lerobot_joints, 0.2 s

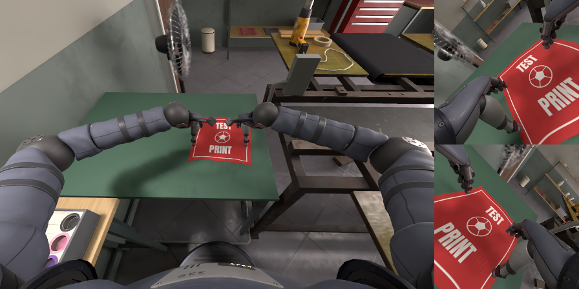R joints 68 37 -81 102 40 -69 60, 581 -108 46, 0 0 -100, 98 17 0, 88, tips 15 -5 124, 21 98 126, 4 98 126, -13 99 122, -27 97 106. L joints 68 34 -81 100 40 -70 61, 583 85 45, 0 0 -100, -98 17 0, 89, tips 15 5 124, 21 -98 126, 4 -98 125, -13 -98 122, -28 -97 106. Torso joints 692. Base. Head 0 52. Camera 126 0 557, 62 0 -79, 0 -100 0
{"right_j1.pos": 67.8, "right_j2.pos": 37.3, "right_j3.pos": -80.8, "right_j4.pos": 102.1, "right_j5.pos": 40.5, "right_j6.pos": -68.6, "right_j7.pos": 59.7, "right_grip.pos": 92, "right_thumb_x.pos": 15.0, "right_thumb_y.pos": -5.1, "right_thumb_z.pos": 124.3, "right_index_x.pos": 21.1, "right_index_y.pos": 98.2, "right_index_z.pos": 125.7, "right_middle_x.pos": 4.3, "right_middle_y.pos": 97.9, "right_middle_z.pos": 125.5, "right_ring_x.pos": -12.7, "right_ring_y.pos": 99.2, "right_ring_z.pos": 121.7, "right_little_x.pos": -27.5, "right_little_y.pos": 97.0, "right_little_z.pos": 106.1, "left_j1.pos": 68.0, "left_j2.pos": 33.7, "left_j3.pos": -81.1, "left_j4.pos": 100.3, "left_j5.pos": 39.8, "left_j6.pos": -69.6, "left_j7.pos": 61.1, "left_grip.pos": 92, "left_thumb_x.pos": 15.0, "left_thumb_y.pos": 5.3, "left_thumb_z.pos": 124.5, "left_index_x.pos": 21.1, "left_index_y.pos": -98.5, "left_index_z.pos": 125.6, "left_middle_x.pos": 4.3, "left_middle_y.pos": -98.5, "left_middle_z.pos": 125.4, "left_ring_x.pos": -12.9, "left_ring_y.pos": -98.4, "left_ring_z.pos": 121.8, "left_little_x.pos": -27.8, "left_little_y.pos": -97.3, "left_little_z.pos": 106.0, "t1.pos": 692.3, "forward.pos": 0.0, "left.pos": 0.0, "turn_left.pos": 0.0, "pan.pos": 0.0, "tilt.pos": 52.0}

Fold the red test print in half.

{"right_j1.pos": 68.1, "right_j2.pos": 36.6, "right_j3.pos": -80.6, "right_j4.pos": 100.5, "right_j5.pos": 40.9, "right_j6.pos": -68.0, "right_j7.pos": 58.8, "right_grip.pos": 92, "right_thumb_x.pos": 15.4, "right_thumb_y.pos": -5.7, "right_thumb_z.pos": 124.2, "right_index_x.pos": 21.1, "right_index_y.pos": 98.7, "right_index_z.pos": 125.9, "right_middle_x.pos": 4.4, "right_middle_y.pos": 98.1, "right_middle_z.pos": 125.5, "right_ring_x.pos": -12.7, "right_ring_y.pos": 99.4, "right_ring_z.pos": 121.7, "right_little_x.pos": -27.9, "right_little_y.pos": 99.0, "right_little_z.pos": 105.2, "left_j1.pos": 69.0, "left_j2.pos": 33.4, "left_j3.pos": -81.9, "left_j4.pos": 98.9, "left_j5.pos": 40.5, "left_j6.pos": -68.6, "left_j7.pos": 60.8, "left_grip.pos": 93, "left_thumb_x.pos": 15.0, "left_thumb_y.pos": 5.2, "left_thumb_z.pos": 124.5, "left_index_x.pos": 21.0, "left_index_y.pos": -98.9, "left_index_z.pos": 125.5, "left_middle_x.pos": 3.9, "left_middle_y.pos": -97.9, "left_middle_z.pos": 125.5, "left_ring_x.pos": -12.8, "left_ring_y.pos": -98.2, "left_ring_z.pos": 121.7, "left_little_x.pos": -28.1, "left_little_y.pos": -98.8, "left_little_z.pos": 105.3, "t1.pos": 692.5, "forward.pos": 0.0, "left.pos": 0.0, "turn_left.pos": 0.0, "pan.pos": -0.2, "tilt.pos": 52.0}
